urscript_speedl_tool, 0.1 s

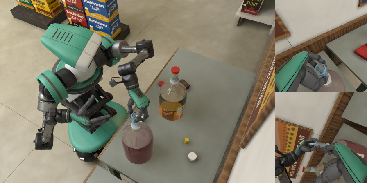R -219 874 601, 78 -17 59, 62 34 -71, 96, tips 15 -12 123, 21 106 124, 4 106 125, -13 107 122, -28 104 102. L -61 898 554, -23 92 -31, -76 3 65, 21, tips 17 -28 123, 31 -61 124, 0 -68 124, -10 -43 56, -22 -42 51. Base. Camera 1252, -4 79 62, 100 5 0

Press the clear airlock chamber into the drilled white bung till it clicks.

speedl(in_tool([0.000, 0.000, 0.000, 0.00, 0.00, 0.00]), a=5) # right
rq_move(0) # right
set_thumb([0.000, 0.000, 0.000]) # right
set_index([0.000, 0.000, 0.000]) # right
set_middle([0.000, 0.000, 0.000]) # right
set_ring([0.000, 0.000, 0.000]) # right
set_little([0.000, 0.000, 0.000]) # right
speedl(in_tool([-0.011, -0.002, 0.025, 0.00, 0.00, 0.00]), a=5) # left
rq_move(238) # left
set_thumb([0.006, -0.008, -0.009]) # left
set_index([-0.002, -0.014, 0.006]) # left
set_middle([0.000, 0.000, 0.000]) # left
set_ring([0.000, 0.000, 0.000]) # left
set_little([0.000, 0.000, 0.000]) # left
set_base([0.000, 0.000, 0.00])
